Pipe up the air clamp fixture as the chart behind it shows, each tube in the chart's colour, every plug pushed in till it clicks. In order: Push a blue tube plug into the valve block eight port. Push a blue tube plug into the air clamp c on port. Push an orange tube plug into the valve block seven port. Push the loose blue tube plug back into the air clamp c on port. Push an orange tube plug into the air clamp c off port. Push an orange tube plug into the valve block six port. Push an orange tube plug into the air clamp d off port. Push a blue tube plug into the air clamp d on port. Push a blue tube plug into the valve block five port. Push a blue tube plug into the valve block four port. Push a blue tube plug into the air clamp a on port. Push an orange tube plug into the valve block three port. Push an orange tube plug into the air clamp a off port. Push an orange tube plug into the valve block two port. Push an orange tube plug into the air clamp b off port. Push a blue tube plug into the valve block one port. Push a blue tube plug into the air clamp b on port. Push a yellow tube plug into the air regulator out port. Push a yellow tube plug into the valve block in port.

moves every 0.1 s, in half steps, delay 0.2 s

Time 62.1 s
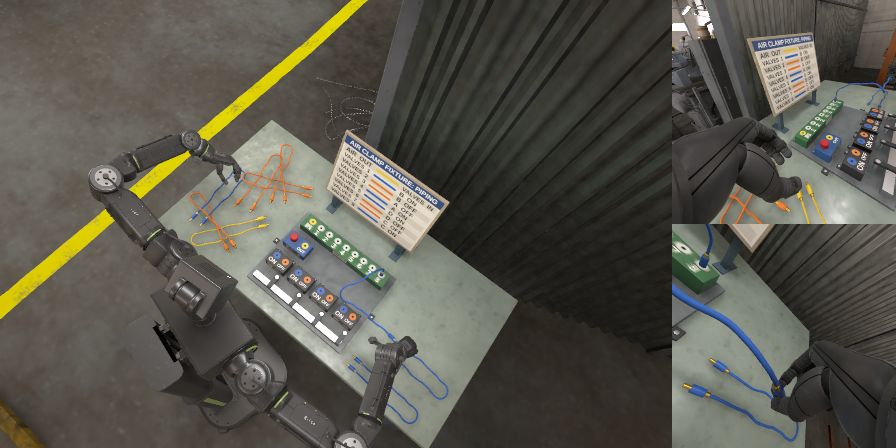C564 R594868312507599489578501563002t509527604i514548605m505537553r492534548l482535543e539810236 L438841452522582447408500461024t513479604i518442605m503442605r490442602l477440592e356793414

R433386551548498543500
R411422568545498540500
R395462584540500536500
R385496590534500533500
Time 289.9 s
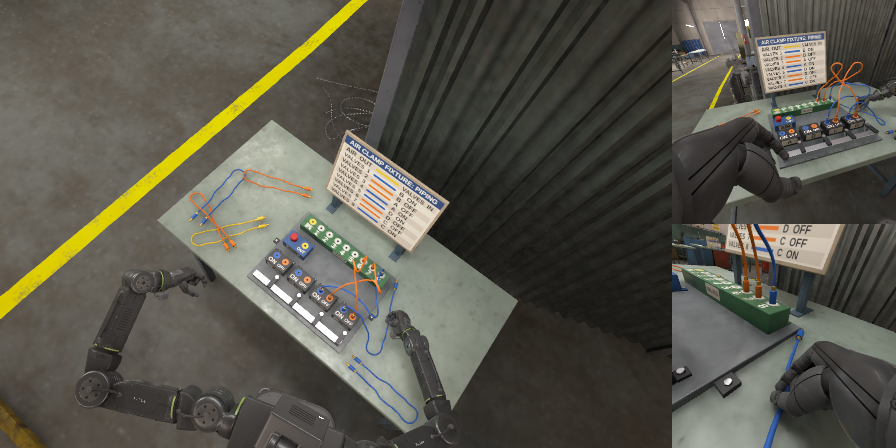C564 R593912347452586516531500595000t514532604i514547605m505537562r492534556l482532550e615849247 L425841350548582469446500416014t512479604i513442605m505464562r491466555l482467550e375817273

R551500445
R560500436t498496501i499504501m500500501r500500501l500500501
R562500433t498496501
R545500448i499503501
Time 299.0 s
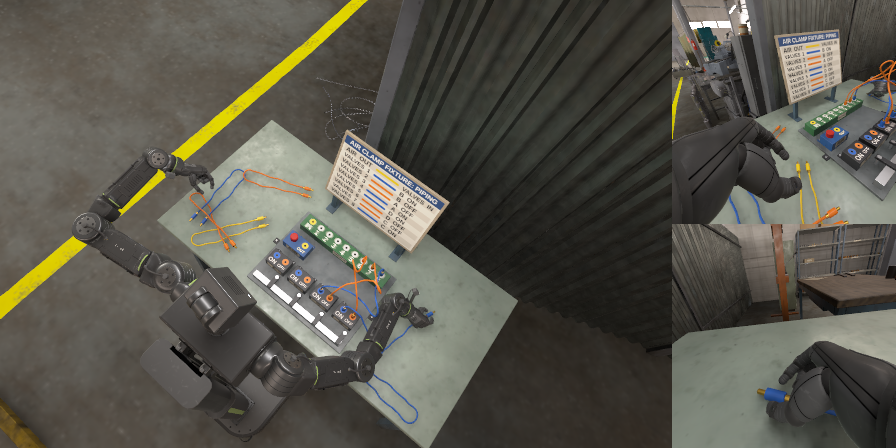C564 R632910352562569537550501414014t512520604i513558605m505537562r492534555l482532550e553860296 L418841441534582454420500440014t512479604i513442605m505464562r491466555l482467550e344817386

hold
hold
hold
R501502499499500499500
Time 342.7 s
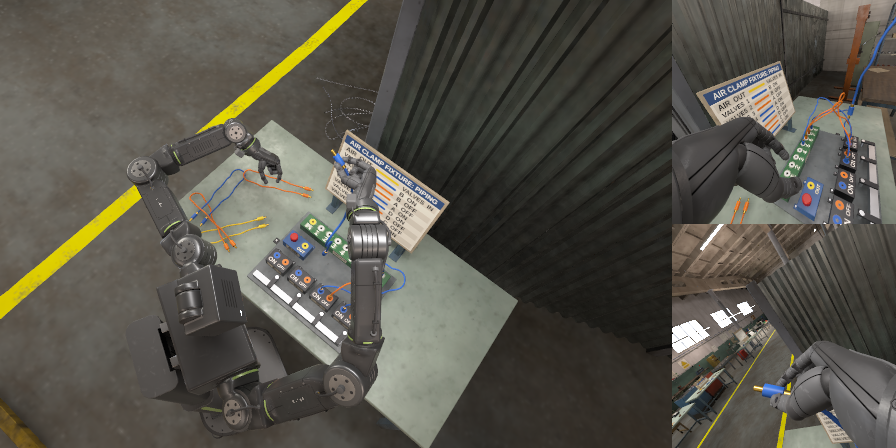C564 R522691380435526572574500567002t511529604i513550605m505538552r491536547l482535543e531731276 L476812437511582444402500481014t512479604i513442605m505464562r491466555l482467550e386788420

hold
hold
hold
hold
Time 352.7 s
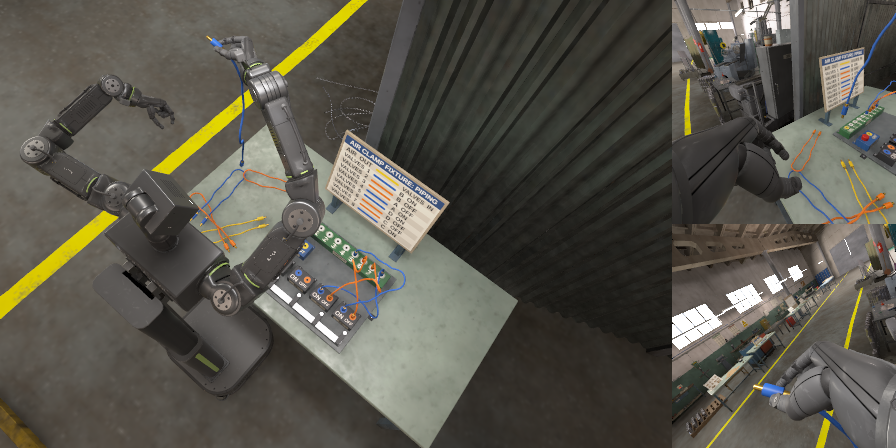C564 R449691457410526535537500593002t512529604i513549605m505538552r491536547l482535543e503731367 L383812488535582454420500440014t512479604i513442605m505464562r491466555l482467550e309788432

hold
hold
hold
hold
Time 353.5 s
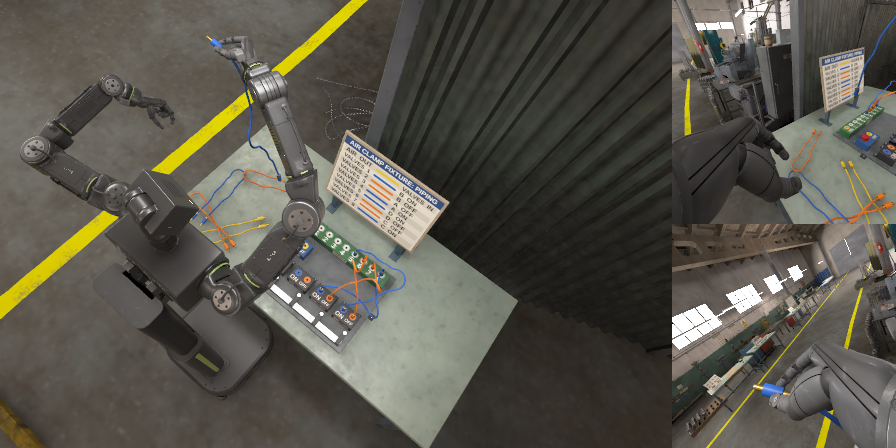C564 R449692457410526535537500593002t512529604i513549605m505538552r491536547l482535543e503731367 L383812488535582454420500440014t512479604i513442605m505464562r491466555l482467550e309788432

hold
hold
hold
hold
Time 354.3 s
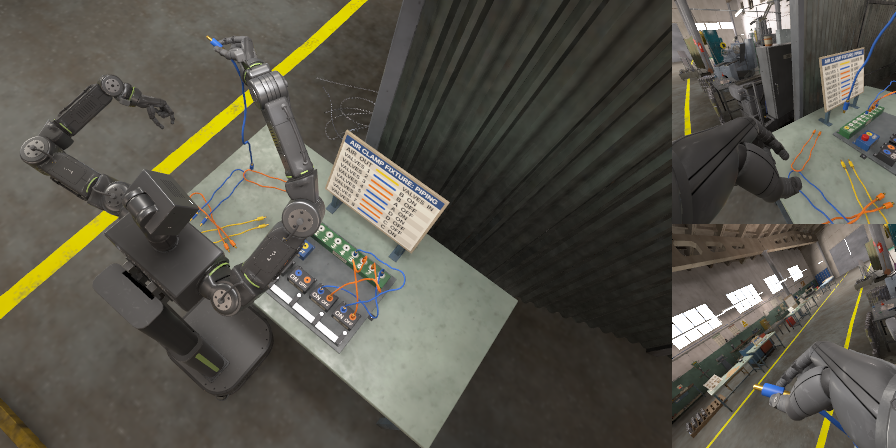C564 R449691457410526535537500593002t512529604i513549605m505538552r491536547l482535543e503731367 L383812488535582454420500440014t512479604i513442605m505464562r491466555l482467550e309788432

hold
hold
hold
hold
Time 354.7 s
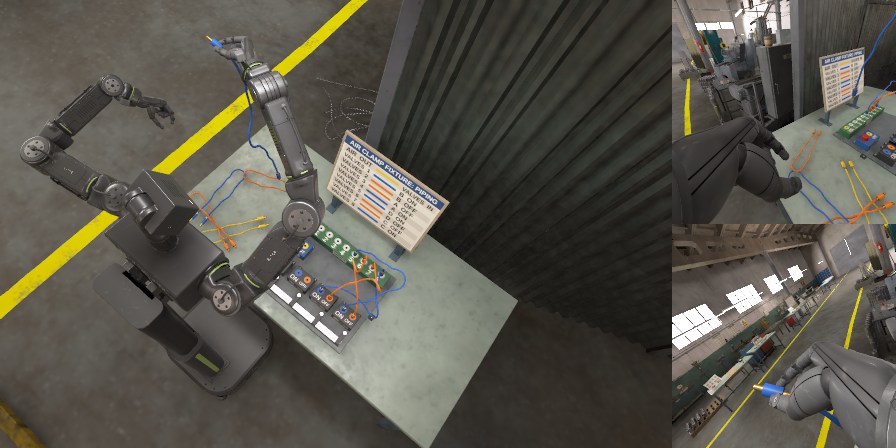C564 R449692457410526535537500593002t512529604i513549605m505538552r491536547l482535543e503731367 L383812488535582454420500440014t512479604i513442605m505464562r491466555l482467550e309788432

hold
hold
hold
hold
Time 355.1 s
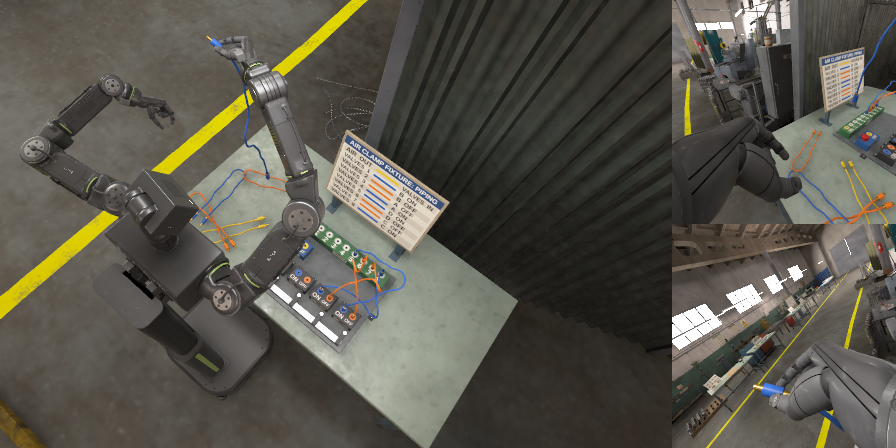C564 R449692457410526535537500593002t512529604i513549605m505538552r491536547l482535543e503731367 L383812488535582454420500440014t512479604i513442605m505464562r491466555l482467550e309788432

hold
hold
hold
hold
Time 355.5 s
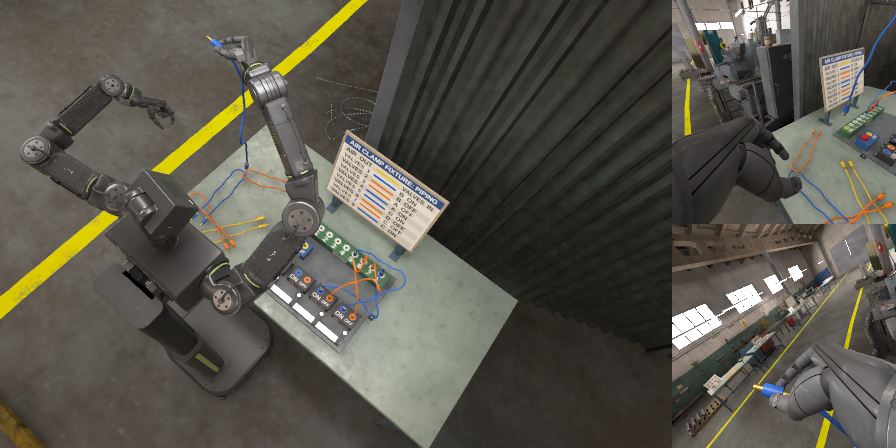C564 R449691457410526535537500593002t512529604i513549605m505538552r491536547l482535543e503731367 L383812488535582454420500440014t512479604i513442605m505464562r491466555l482467550e309788432

hold
hold
hold
hold
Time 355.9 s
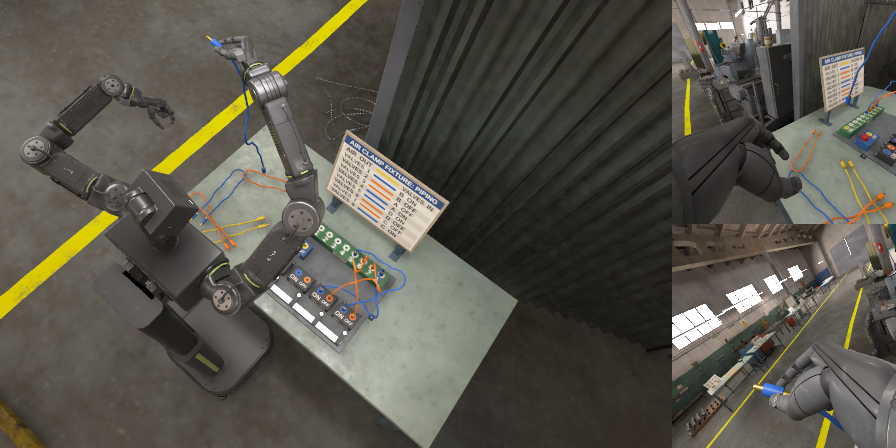C564 R449692457410526535537500593002t512529604i513549605m505538552r491536547l482535543e503731367 L383812488535582454420500440014t512479604i513442605m505464562r491466555l482467550e309788432

hold
hold
hold
hold
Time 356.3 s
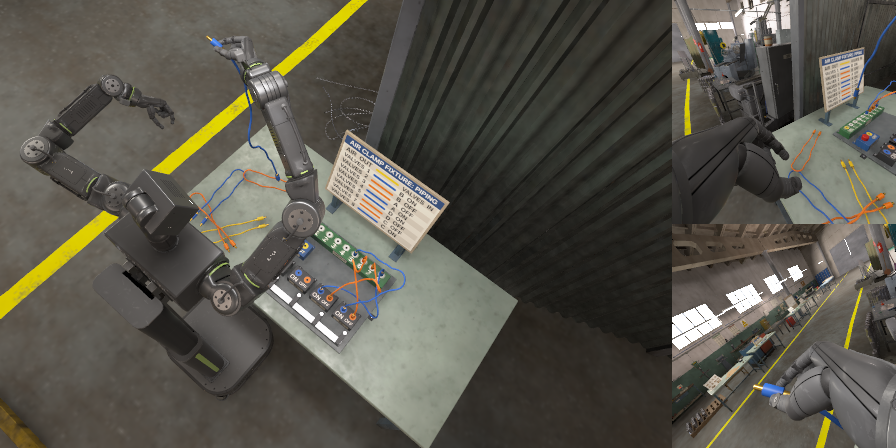C564 R449692457410526535537500593002t512529604i513549605m505538552r491536547l482535543e503731367 L383812488535582454420500440014t512479604i513442605m505464562r491466555l482467550e309788432

hold
hold
hold
R494522503499498499500
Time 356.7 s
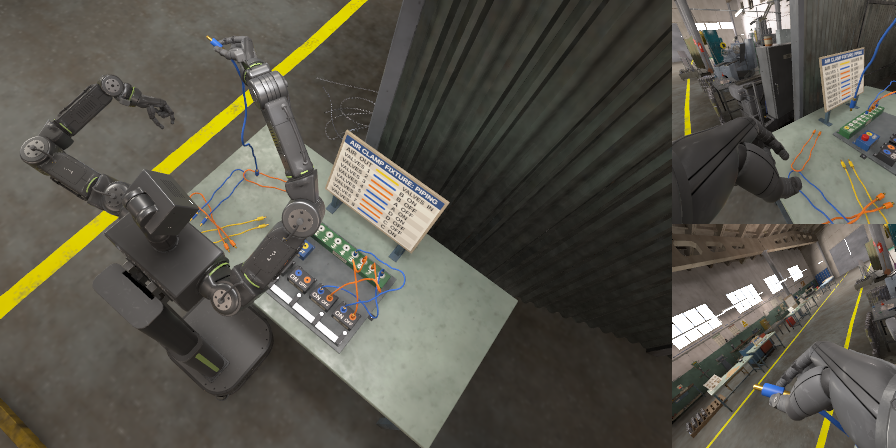C564 R449691457410526535537500593002t512529604i513549605m505538552r491536547l482535543e503731367 L383812488535582454420500440014t512479604i513442605m505464562r491466555l482467550e309788432

R486550512496498496500
R477588525494496492500
R470618535491494489500
R463636542490492488500e512538531
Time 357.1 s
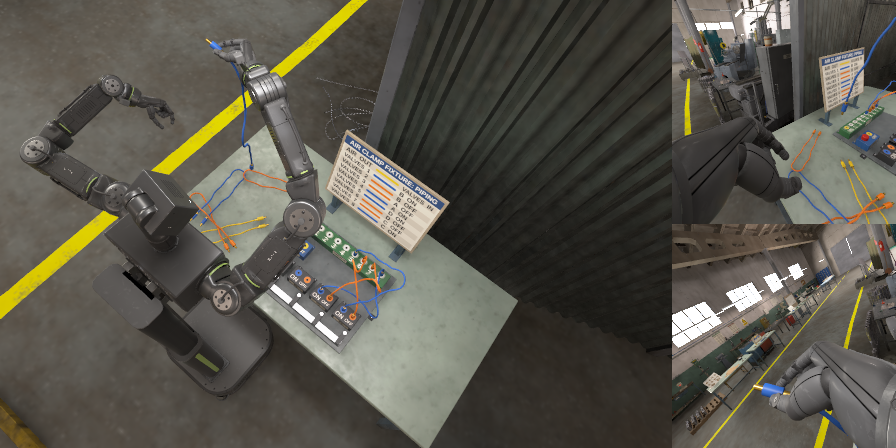C564 R448696458410528534536501593002t512529604i513549605m505538552r491536547l482535543e504732368 L383812487535582454420500440014t512479604i513442605m505464562r491466555l482467550e309788432

R462644543488490486500e507538534
R459646544488490486500
R460646542490490485500
R461646541490490485500
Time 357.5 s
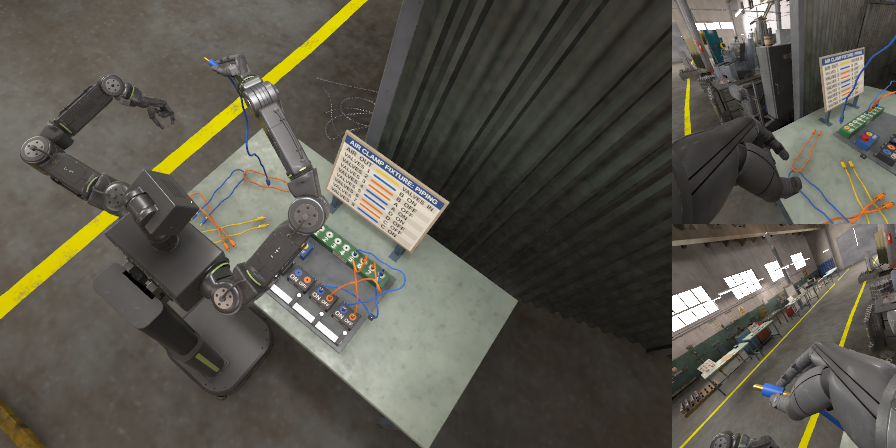C564 R442719466411536528532504595002t512529604i513549605m505538552r491536547l482535543e507738372 L383812488535582454420500440014t512479604i513442605m505464562r491466555l482467550e309788432

R466648539491488483500
R477650530492484482500e497558544
R489654520495480479500e505568538
R509652503499472477500e519578526
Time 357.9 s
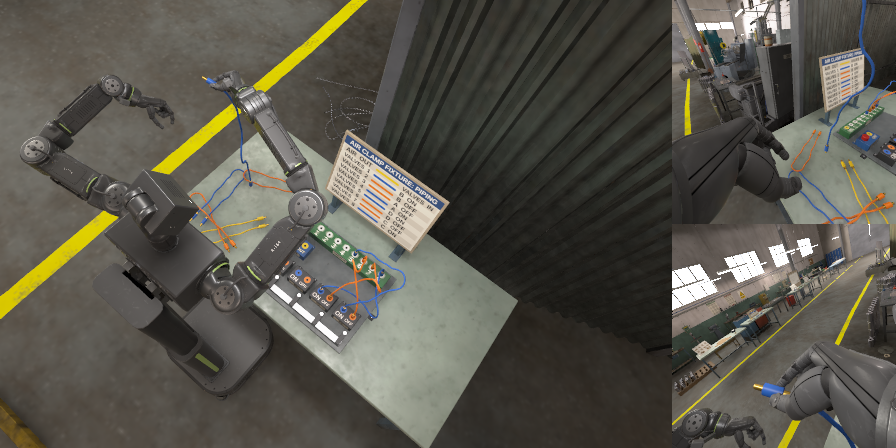C564 R436744473413545521526506596002t512529604i513549605m505538552r491536547l482535543e507746380 L382812488535582454420500439014t512479604i513442605m505464562r491466555l482467550e309788432

R524650487502466474500e530594518
R542646473506462473500e538604506
R553642462509458473500e542606493
R560640457513456474500e539608488
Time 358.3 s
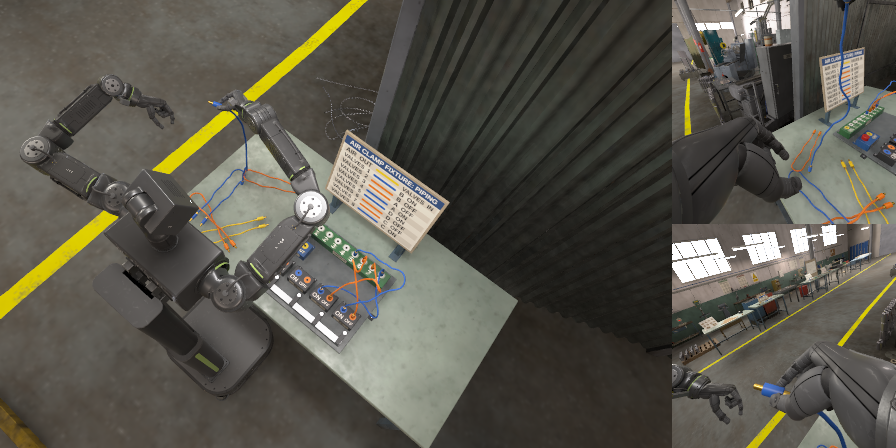C564 R437769474418556507511505599002t512529604i513549605m505538552r491536547l482535543e509758384 L382812488535582454420500439014t512479604i513442605m505464562r491466555l482467550e309788432

R562638454515456473500e536604479
R564634453516460471500e533590474
R566630447516464468500e532574467
R572624441515472464500
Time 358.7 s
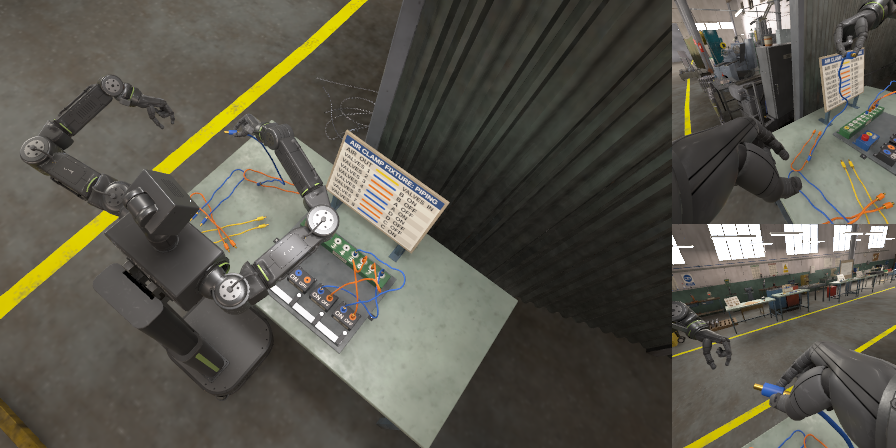C564 R447793467427568493488497599002t513529604i513549605m505538552r491536547l482535543e517776382 L383812488535582454420500440014t512479604i513442605m505464562r491466555l482467550e309788432

R579618434514478459500
R584610428516488451500
R590604423516496446500
R593598420515502443500e543484420
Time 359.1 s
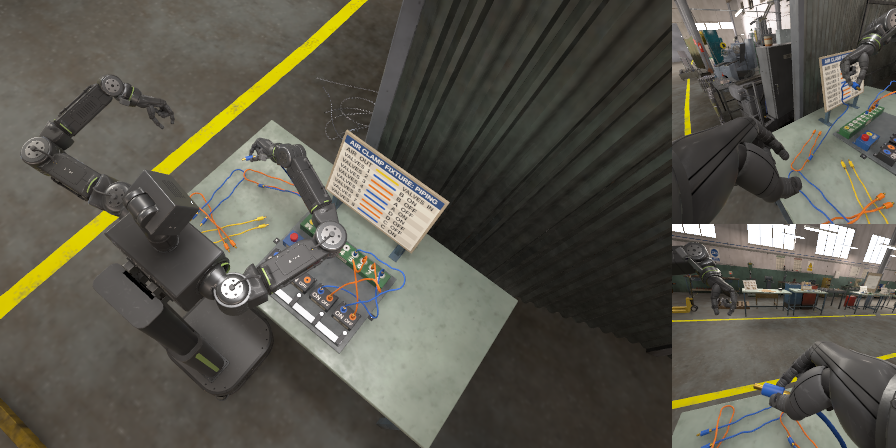C564 R458812460442580489473493596002t513529604i513549605m505538552r491536547l482535543e523787374 L382812488535582454420500440014t512479604i513442605m505464562r491466555l482467550e309789432

R594596418515504440500e539482418 Le503498503
R594594418514506439500
R594594418514506439500
R594596418514508439500
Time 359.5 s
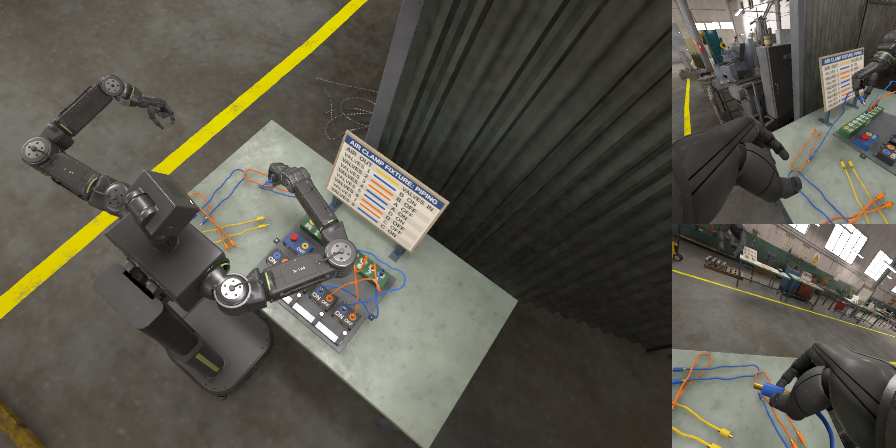C564 R476832446474597498470493595002t513529604i513549605m505538552r491536547l482535543e531786361 L383812487535582454420500440014t512479604i513442605m505464562r491466555l482467550e309789432

R594596421514508439500
R598596425514510439500
R603594432513514440500
R609594440511520442500
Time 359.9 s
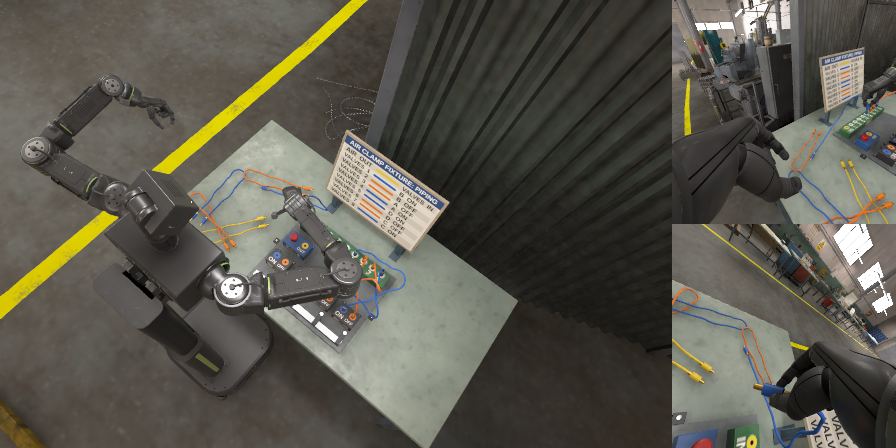C564 R491847435504600506472496596002t513529604i513549605m505538552r491536547l482535543e535788347 L382812488535582454420500440014t512479604i513442605m505464562r491466555l482467550e309789432

R615594449508524445500e496554455
R621592460508530447500e492552473 Le500494503
R626588468507534449500
R629588471503536450500
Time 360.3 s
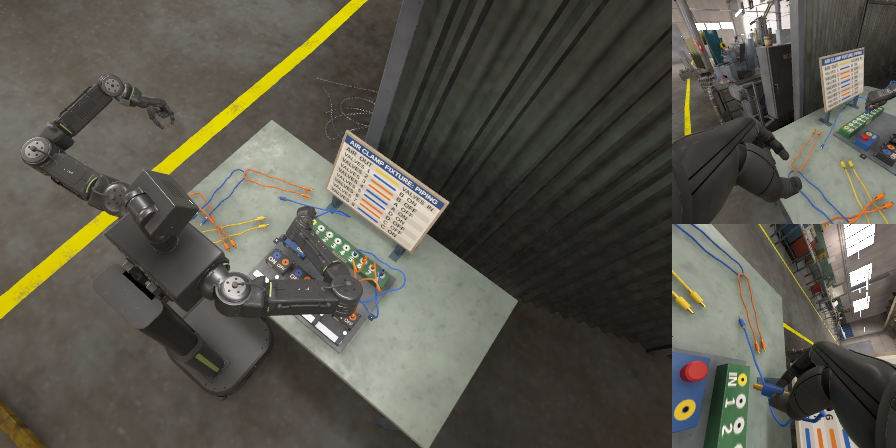C564 R512864424540591509482498598002t513529604i513549605m505538552r491536547l482535543e535797337 L383812487535582454420500440014t512479604i513442605m505464562r491466555l482467550e310789432

R628586472502536452500
R615580474497532456500
R600570476496528463500
R577556480496520472500e484536526
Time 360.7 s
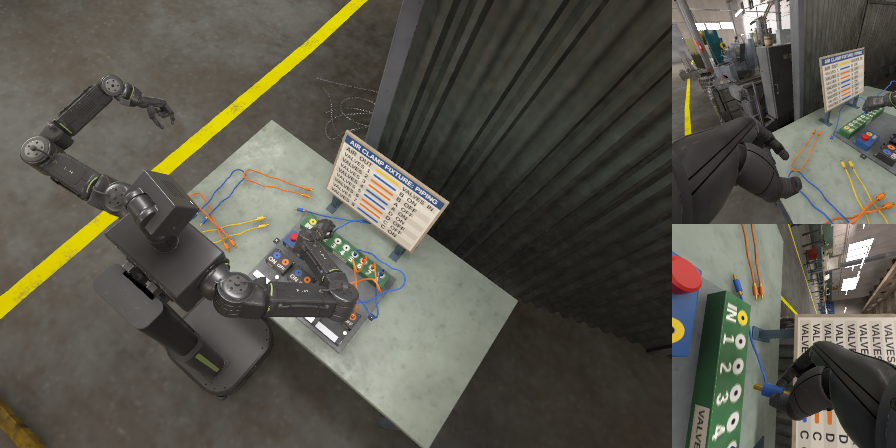C564 R534878419564577501501498600002t513529604i513549605m505538552r491536547l482535543e533806335 L383812488535582454420500440014t512479604i513442605m505464562r491466555l482467550e309788432

R556542481497516480500e488524522
R534526488498510487500
R515512493498504493500
hold
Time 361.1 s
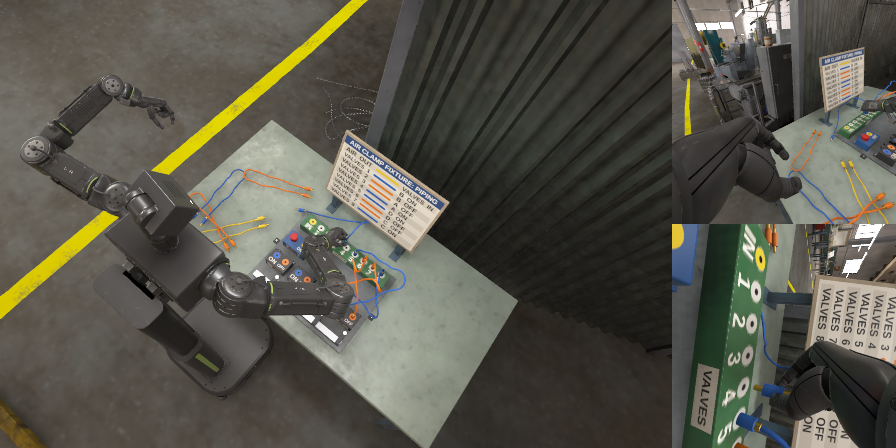C564 R547887416575566491512500599002t513529604i513549605m505538552r491536547l482535543e531812338 L383812487535582454420500440014t512479604i513442605m505464562r491466555l482467550e309788432

hold
R501498499
hold
hold
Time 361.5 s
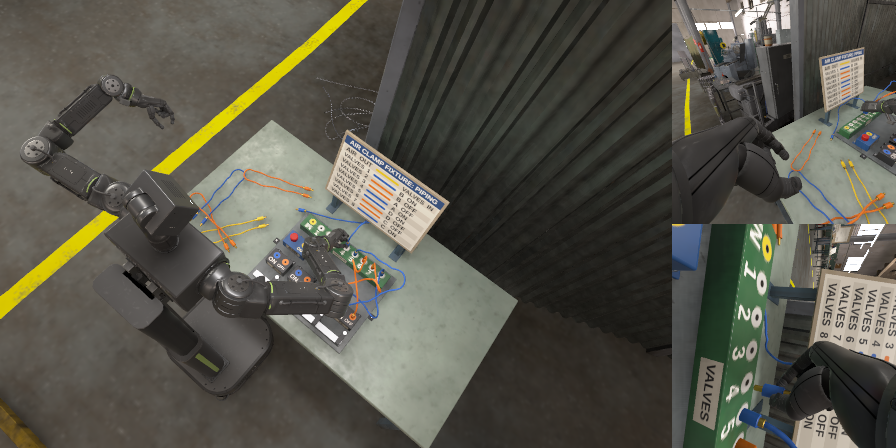C564 R548888415576564490513500599002t513529604i513549605m505538552r491536547l482535543e530813339 L383812487535582454420500440014t512479604i513442605m505464562r491466555l482467550e309788432

Rt503526488
R501500499
hold
hold
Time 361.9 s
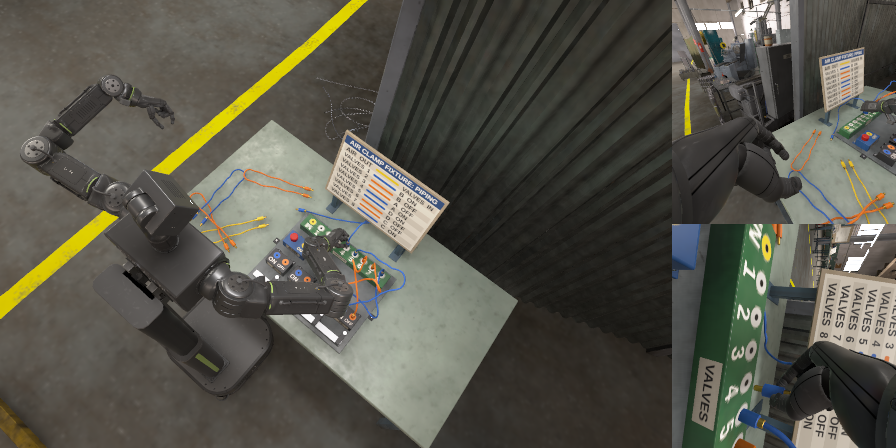C564 R548888415576564490513500599002t512529604i513549605m505538552r491536547l482535543e530813339 L383812487535582454420500440014t512479604i513442605m505464562r491466555l482467550e309788432

hold
hold
hold
hold
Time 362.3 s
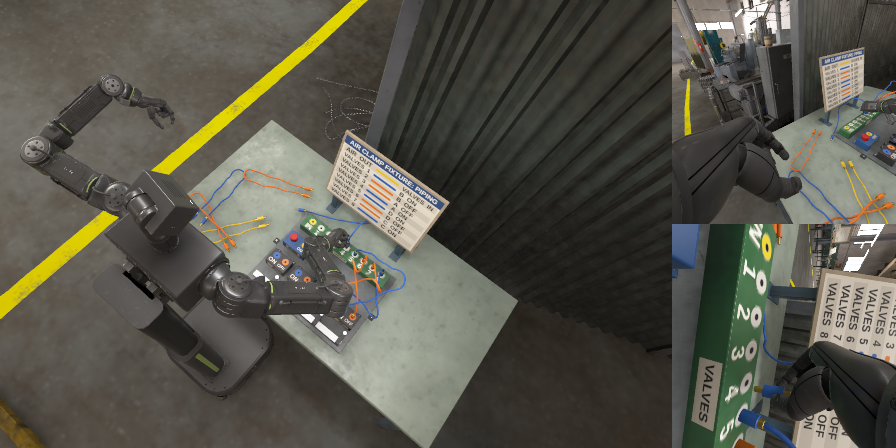C564 R548888416576564490513500599002t512529604i513549605m505538552r491536547l482535543e530813339 L383812487535582454420500440014t512479604i513442605m505464562r491466555l482467550e309788432

hold
R499508501
R496516504
R496516504
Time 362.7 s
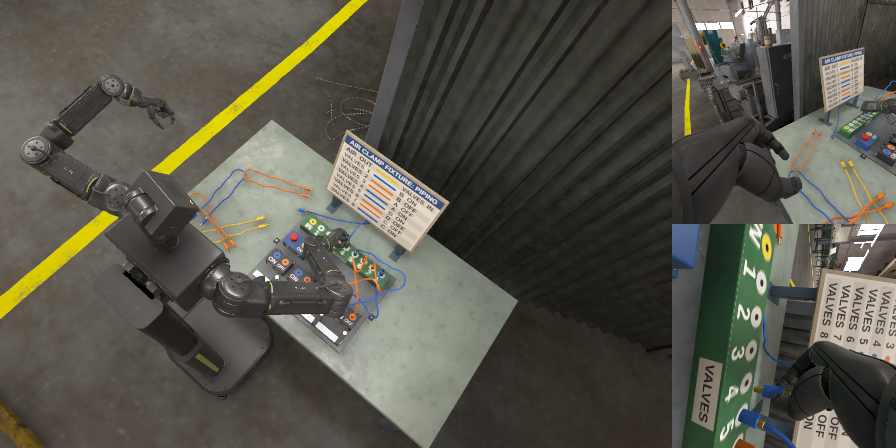C564 R548888416576564490513500599002t511529604i513549605m505538552r491536547l482535543e530813339 L383812487535582454420500440014t512479604i513442605m505464562r491466555l482467550e309788432

R496512502
R499508499
R500508497
R500508497
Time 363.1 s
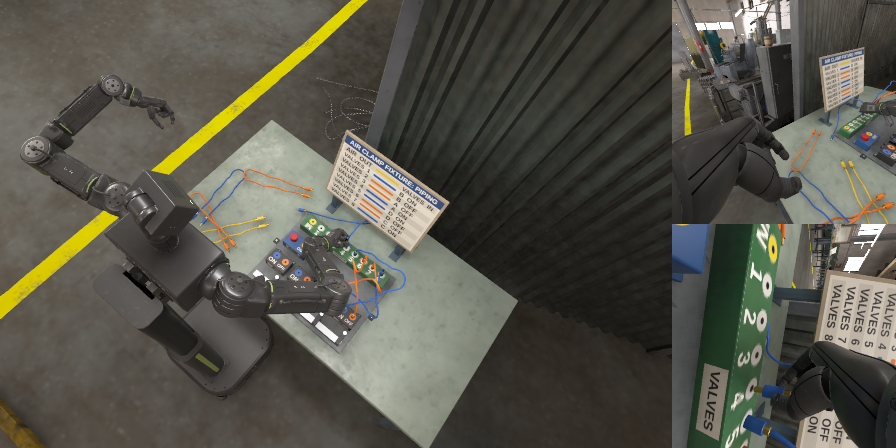C564 R548891417576564490513500599002t511529604i513549605m505538552r491536547l482535543e529815341 L383812488535582454420500440014t512479604i513442605m505464562r491466555l482467550e309788432

R500508497
hold
hold
hold
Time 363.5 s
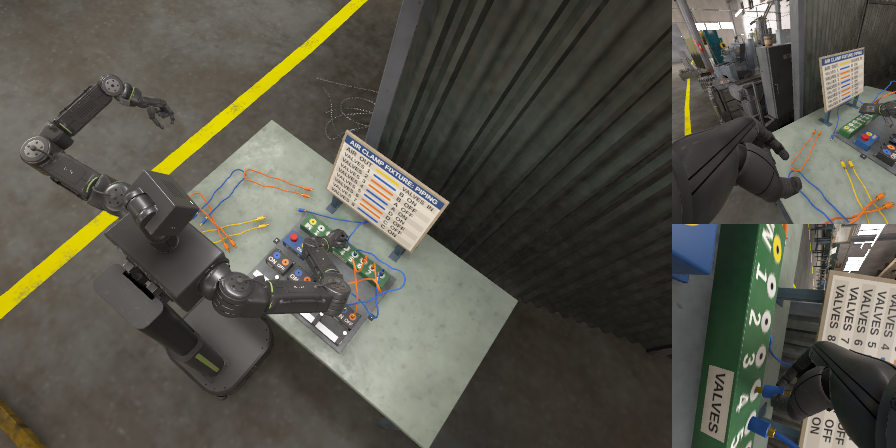C564 R548892416576564490513500599002t511529604i513549605m505538552r491536547l482535543e529816341 L383812487535582454420500440014t512479604i513442605m505464562r491466555l482467550e309788432

R503500491516500507500t506526488
R502500486527500512500
R504504484527500512500
R501512487
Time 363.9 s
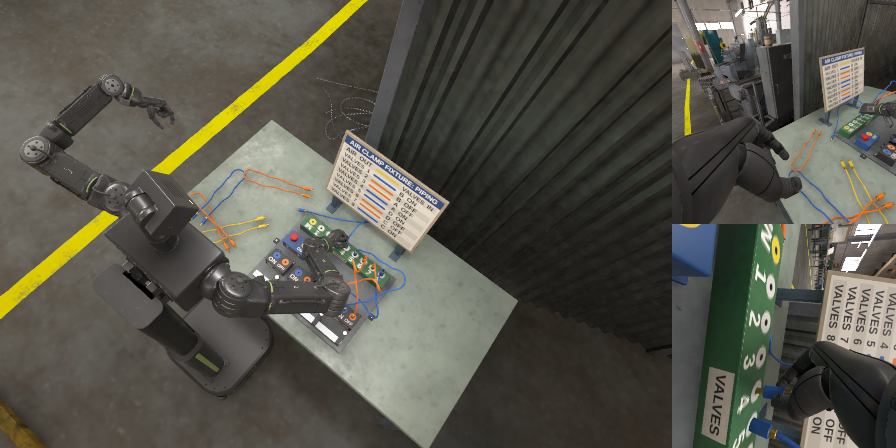C564 R548892416575566492513496599002t510529604i513549605m505538552r491536547l482535543e529816341 L382812488535582454420500440014t512479604i513442605m505464562r491466555l482467550e309788432

R501518490
R500522494t508527488i506473485
R501522496
R501524493
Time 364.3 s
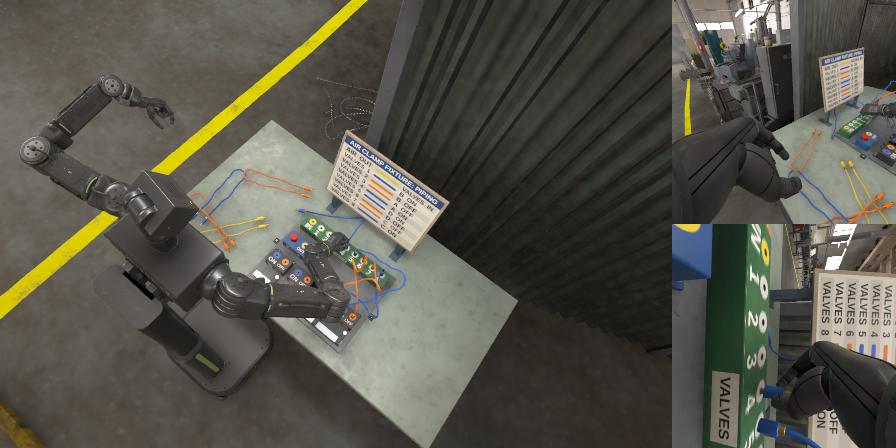C564 R548893415572569499514487598001t510529604i513550605m505538552r491536547l482535543e529817336 L382812487535582454420500440014t512479604i513442605m505464562r491466555l482467550e309788432

R501522493
hold
Rt513525488
Rt509526488i505473486
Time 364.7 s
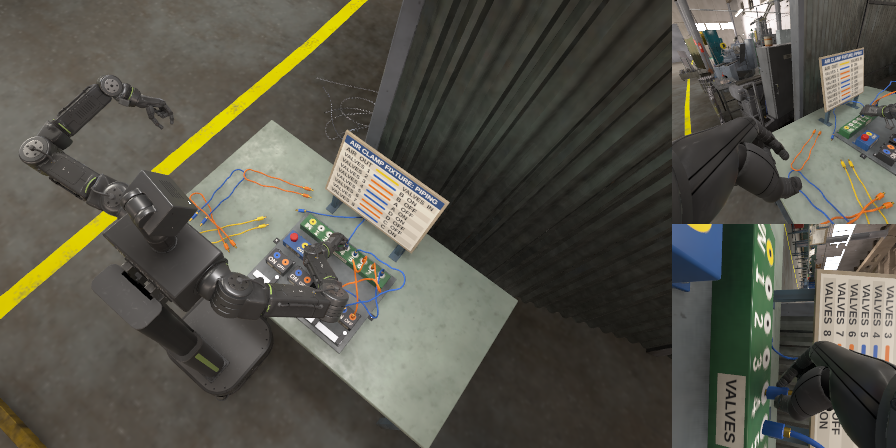C564 R547895415572569499514487598000t507531603i513549605m505538552r491536547l482535543e528818337 L382812487535582454420500440014t512479604i513442605m505464562r491466555l482467550e309788432

hold
hold
hold
hold
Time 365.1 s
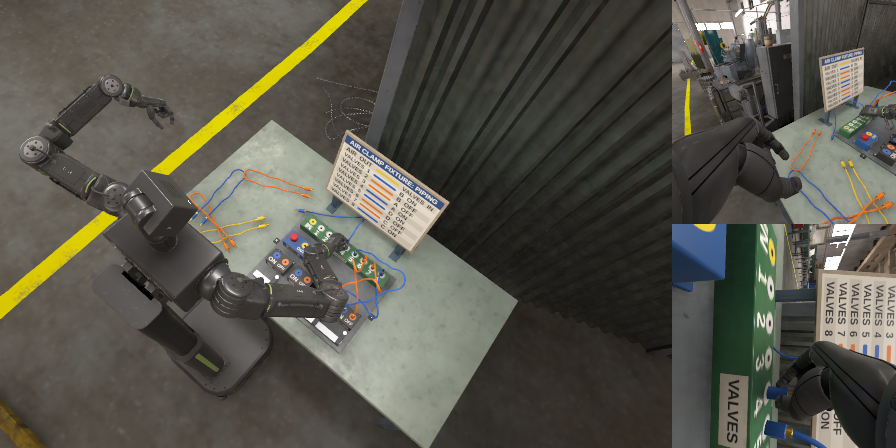C564 R547896415572569499514487598000t506531603i514549605m505538552r491536547l482535543e528819337 L382812487535582454420500440014t512479604i513442605m505464562r491466555l482467550e309788432

R503502491
R504496490
R504498490
R504502490e503494503
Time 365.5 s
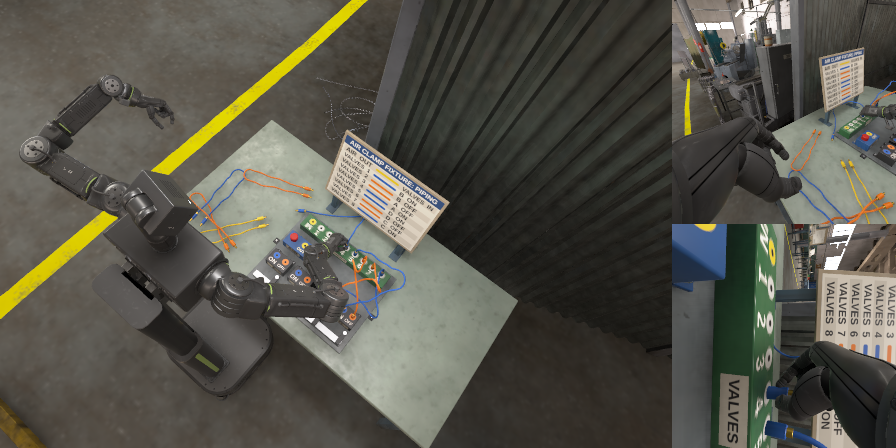C564 R547896415572569499514487598000t506531603i514549605m505538552r491536547l482535543e528819337 L382812488535582454420500440014t512479604i513442605m505464562r491466555l482467550e309788432

R503510491
R503516491
R503518491
hold
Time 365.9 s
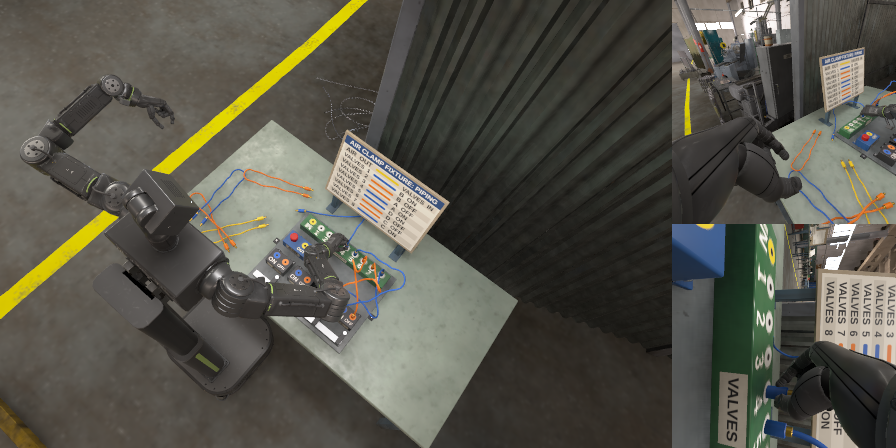C564 R548896415572569499513487598000t507531603i514549605m505538552r491536547l482535543e528818337 L382812488535582454420500439014t512479604i513442605m505464562r491466555l482467550e309788432

hold
hold
hold
hold
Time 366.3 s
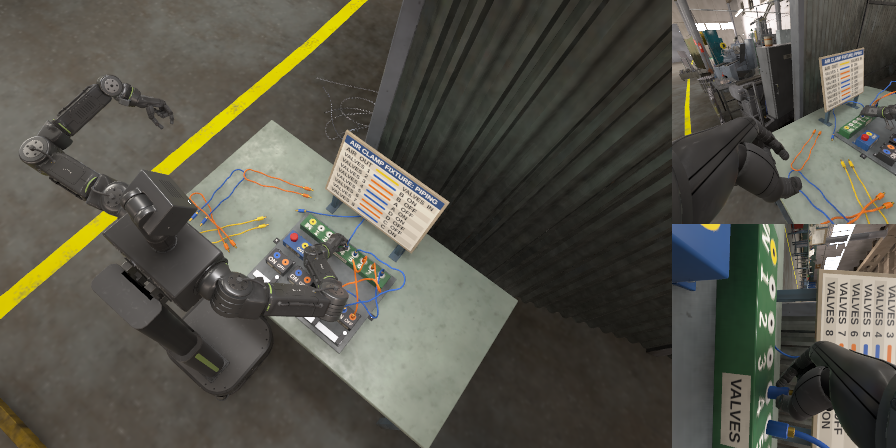C564 R547896415572569500514486598000t505531603i514550605m505538552r491536547l482535543e528818337 L382812487535582454420500440014t512479604i513442605m505464562r491466555l482467550e309788432

R506502494
R504490496
R504490496
hold
R503494494
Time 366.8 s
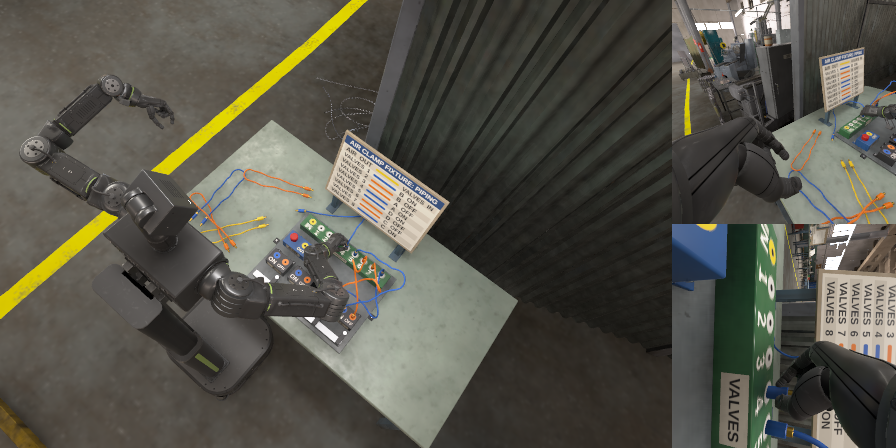C564 R548896415572569499514487598000t507531603i514549605m505538552r491536547l482535543e528818337 L383812488535582454420500440014t512479604i513442605m505464562r491466555l482467550e309788432

hold
hold
hold
R501498496t504514495i501486494
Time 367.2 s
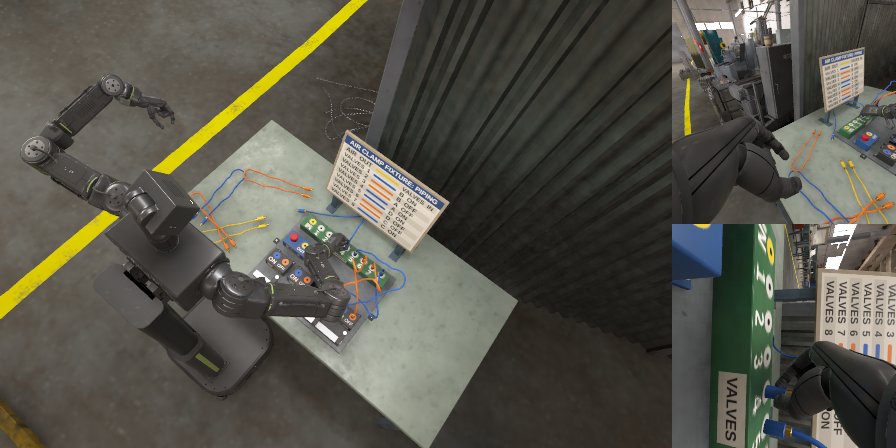C564 R548895415572570499514487598000t508531603i515549605m505538552r491536547l482535543e528818337 L383812488535582454420500440014t512479604i513442605m505464562r491466555l482467550e309788432

Rt499500500i500499500
R496492496t500499500i500501500
R489484495t500499500i500501500
R479474496t501498500i500501500
R466462498t500497500i500502500
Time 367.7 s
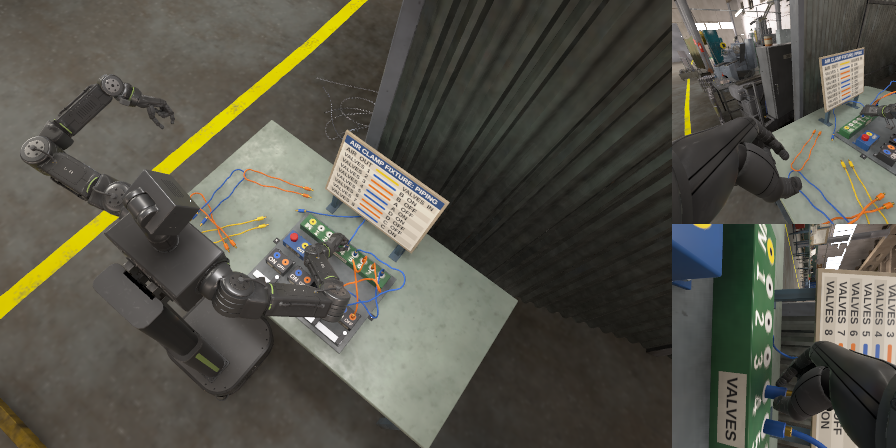C564 R548895415572570499514487598003t507529604i515551606m505538552r491536547l482535543e528817337 L383812488535582454420500440014t512479604i513442605m505464562r491466555l482467550e309788432

R446428501500500503500t502492500i500506500m500499504r500498502l500498502e514472491
R431400506500500506500t503493501i499505500m500500505r500498503l500499502e518460492
R429400526501496525500t504495501m500500506r500498506l500498504e520452499
R435422548501492548500i499502500m500500505l500500503
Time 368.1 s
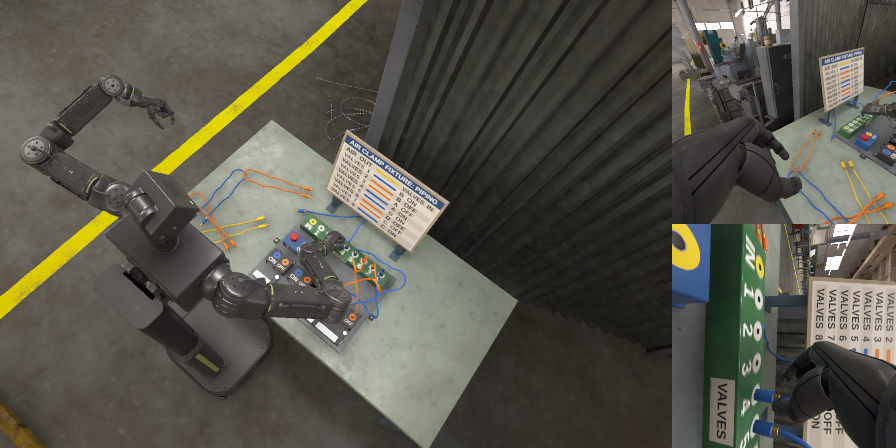C564 R544890415572569499514487598006t508527604i514553606m505538553r491536547l482535543e529815335 L383812487535582454420500440014t512479604i513442605m505464562r491466555l482467550e309788432

R448448569502490568500i499501500m500500502
R457466580504490578500t501500500m500500502r500500502l501500501
R464474584504490583500m500500502r500500502l500500501
R466478586505490585500l500500501
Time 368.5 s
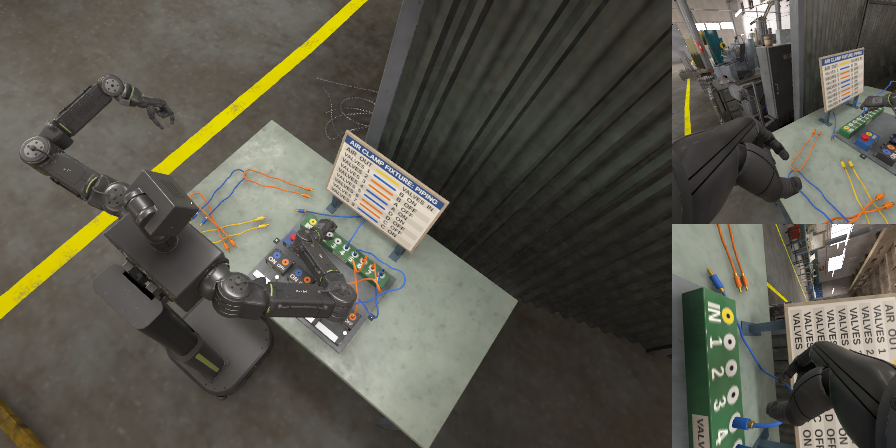C564 R532876420560580501513489599014t512520605i513558606m505537560r492534553l481534547e532808336 L382812487535582454420500440014t512479604i513442605m505464562r491466555l482467550e309788432

R466478589505492585500l500500501
R468480589505494585500m500500501
R471482588505496585500e484496575
R476486590507498583500l500500501e468538572
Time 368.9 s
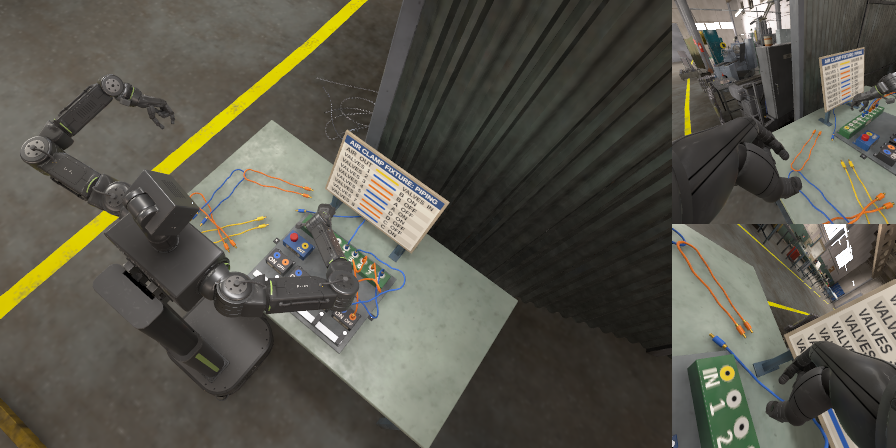C564 R525874434518598503512495599014t512520605i513558606m505537561r492534555l481534548e533803343 L383812488535582454420500440014t512479604i513442605m505464562r491466555l482467550e309788432

R478498578506498575500
R479512563507498565500
R484522543506498552500
R488524527505500541500l501499501
